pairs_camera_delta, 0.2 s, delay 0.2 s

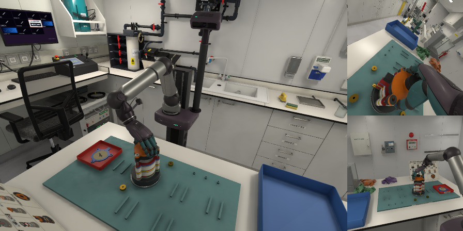R -125 142 733, -4 88 48, 88 25 -39, 83, tips 14 1 125, 21 99 126, 4 100 126, -13 95 121, -27 96 106. Base. Camera 661, 6 -88 -47

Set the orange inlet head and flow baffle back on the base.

position x=-1 y=+9 z=+5 rotation rx=+0.0 ry=+0.0 rz=+0.1 grip=-15 thumb thumb_x=+2 thumb_y=+51 thumb_z=-9 index index_x=-2 index_y=-29 index_z=+2 middle middle_x=+1 middle_y=-17 middle_z=+0 ring ring_x=+1 ring_y=-8 ring_z=+1 little little_x=+0 little_y=+0 little_z=+0 | base forward=+0 left=+0 turn_left=+0.0
